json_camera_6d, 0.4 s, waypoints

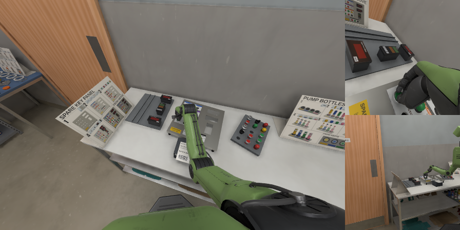R 44 25 816, 0 64 77, -24 -74 62, 0, tips 14 39 124, 24 56 125, 6 50 124, -10 41 61. Base. Camera 722, 0 -65 -76
{"arm": {"position": [0.044, 0.025, 0.816], "rotation": [-0.971, 0.184, -0.155, -0.240, -0.744, 0.623], "gripper": 0.000, "thumb": [0.014, 0.039, 0.124], "index": [0.024, 0.056, 0.125], "middle": [0.006, 0.050, 0.124], "ring": [-0.010, 0.041, 0.061]}, "base": [0.000, 0.000, 0.000]}

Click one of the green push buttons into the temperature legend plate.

{"arm": {"position": [0.050, 0.006, 0.795], "rotation": [-0.968, 0.190, -0.166, -0.252, -0.734, 0.630], "gripper": 0.000, "thumb": [0.016, 0.042, 0.123], "index": [0.023, 0.054, 0.125], "middle": [0.007, 0.052, 0.124], "ring": [-0.010, 0.041, 0.061]}, "base": [0.000, 0.000, 0.000]}
